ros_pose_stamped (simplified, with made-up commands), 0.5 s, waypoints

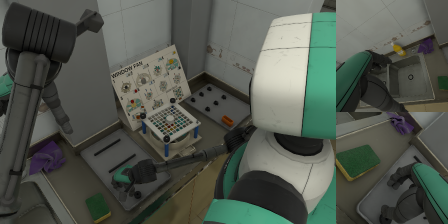R 443 -3 839, 1 1 -100, 100 -7 1, 40, tips 14 19 124, 24 74 125, 7 74 125, -10 40 66, -21 39 60. L 424 173 1387, 0 0 -100, -100 0 0, 96, tips 15 12 123, 21 -106 124, 4 -106 125, -13 -107 122, -28 -104 102. Base. Camera 59 356 1719, 35 -64 -69, -87 -49 1
right_pose: {position: {x: 0.4429, y: -0.0031, z: 0.8387}, orientation: {x: -0.732, y: -0.681, z: -0.007, w: 0.002}}
right_gripper: {position: 0.0401}
right_thumb: {thumb_x: 0.0145, thumb_y: 0.0191, thumb_z: 0.1240}
right_index: {index_x: 0.0235, index_y: 0.0740, index_z: 0.1254}
right_middle: {middle_x: 0.0066, middle_y: 0.0744, middle_z: 0.1250}
right_ring: {ring_x: -0.0096, ring_y: 0.0399, ring_z: 0.0658}
right_little: {little_x: -0.0214, little_y: 0.0388, little_z: 0.0595}
left_pose: {position: {x: 0.4237, y: 0.1726, z: 1.3870}, orientation: {x: 0.707, y: -0.707, z: 0.001, w: 0.001}}
left_gripper: {position: 0.0960}
left_thumb: {thumb_x: 0.0151, thumb_y: 0.0120, thumb_z: 0.1231}
left_index: {index_x: 0.0211, index_y: -0.1057, index_z: 0.1242}
left_middle: {middle_x: 0.0040, middle_y: -0.1062, middle_z: 0.1253}
left_ring: {ring_x: -0.0125, ring_y: -0.1069, ring_z: 0.1216}
left_little: {little_x: -0.0281, little_y: -0.1044, little_z: 0.1022}
base: {forward: 0.0000, left: 0.0000, turn_left: 0.000}

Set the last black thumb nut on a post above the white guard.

right_pose: {position: {x: 0.4218, y: -0.0193, z: 0.8462}, orientation: {x: -0.488, y: -0.873, z: -0.009, w: 0.000}}
right_gripper: {position: 0.0403}
right_thumb: {thumb_x: 0.0146, thumb_y: 0.0188, thumb_z: 0.1240}
right_index: {index_x: 0.0235, index_y: 0.0741, index_z: 0.1254}
right_middle: {middle_x: 0.0066, middle_y: 0.0745, middle_z: 0.1250}
right_ring: {ring_x: -0.0096, ring_y: 0.0399, ring_z: 0.0657}
right_little: {little_x: -0.0212, little_y: 0.0387, little_z: 0.0596}
left_pose: {position: {x: 0.4238, y: 0.1724, z: 1.3870}, orientation: {x: 0.707, y: -0.707, z: 0.000, w: 0.001}}
base: {forward: 0.0001, left: 0.0000, turn_left: 0.000}
